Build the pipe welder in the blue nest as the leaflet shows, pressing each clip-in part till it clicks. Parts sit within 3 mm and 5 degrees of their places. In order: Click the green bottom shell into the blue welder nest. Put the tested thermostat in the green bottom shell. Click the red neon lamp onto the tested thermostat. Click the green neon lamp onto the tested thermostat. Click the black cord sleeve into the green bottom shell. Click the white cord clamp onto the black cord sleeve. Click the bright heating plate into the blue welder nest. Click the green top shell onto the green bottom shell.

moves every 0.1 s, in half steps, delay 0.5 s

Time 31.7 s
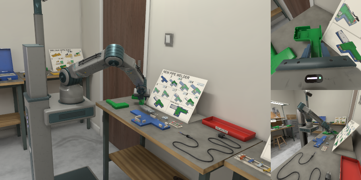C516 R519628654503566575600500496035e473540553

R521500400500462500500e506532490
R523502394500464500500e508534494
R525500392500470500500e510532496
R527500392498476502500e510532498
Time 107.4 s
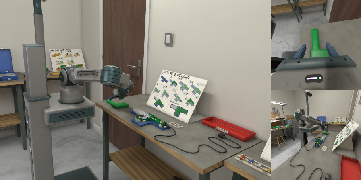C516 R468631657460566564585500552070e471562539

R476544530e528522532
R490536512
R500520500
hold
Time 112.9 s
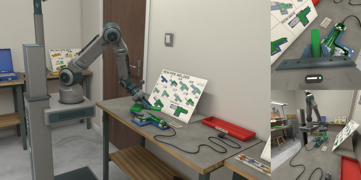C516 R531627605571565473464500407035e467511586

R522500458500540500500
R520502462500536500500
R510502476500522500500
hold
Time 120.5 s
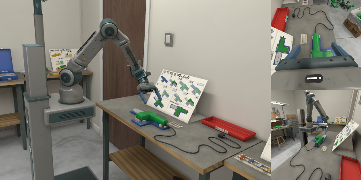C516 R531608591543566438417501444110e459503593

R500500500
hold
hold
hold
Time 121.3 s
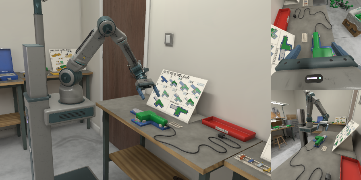C516 R529606593543566438417500444110e458502594

hold
hold
hold
hold
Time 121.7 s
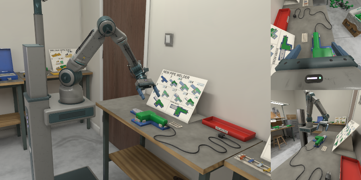C516 R529606593543566438417501444110e458502594

done
